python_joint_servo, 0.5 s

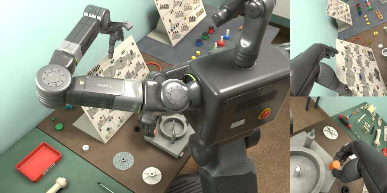R joints 55 -6 -91 85 87 -65 -50, 184 195 886, -7 -2 -100, -72 69 4, 15, tips 15 31 124, 24 63 126, 6 59 125, -10 43 56, -22 42 50. L joints 126 70 -111 116 102 -59 5, 417 253 1184, 0 0 -100, -77 64 -1, 96, tips 15 12 123, 21 -106 124, 4 -106 125, -13 -107 122, -28 -104 102. Torso joints 392. Base. Camera -524 547 1927, 63 -28 -72, -40 -92 1
right.servo_j([0.968, -0.106, -1.595, 1.492, 1.520, -1.131, -0.875])
right.gripper.move(0.015)
right.move_thumb(0.015, 0.031, 0.124)
right.move_index(0.024, 0.063, 0.126)
right.move_middle(0.006, 0.059, 0.125)
right.move_ring(-0.010, 0.043, 0.056)
right.move_little(-0.022, 0.042, 0.050)
left.servo_j([2.193, 1.230, -1.942, 2.030, 1.787, -1.031, 0.096])
left.gripper.move(0.096)
left.move_thumb(0.015, 0.012, 0.123)
left.move_index(0.021, -0.106, 0.124)
left.move_middle(0.004, -0.106, 0.125)
left.move_ring(-0.013, -0.107, 0.122)
left.move_little(-0.028, -0.104, 0.102)
torso.move(0.392)
base.move(0.000, 0.000, 0.000)

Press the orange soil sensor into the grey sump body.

right.servo_j([0.959, -0.107, -1.600, 1.481, 1.514, -1.126, -0.884])
right.gripper.move(0.000)
right.move_thumb(0.019, 0.055, 0.115)
right.move_index(0.021, 0.044, 0.118)
right.move_middle(0.005, 0.053, 0.122)
right.move_ring(-0.010, 0.044, 0.055)
left.servo_j([2.193, 1.232, -1.942, 2.028, 1.789, -1.032, 0.091])
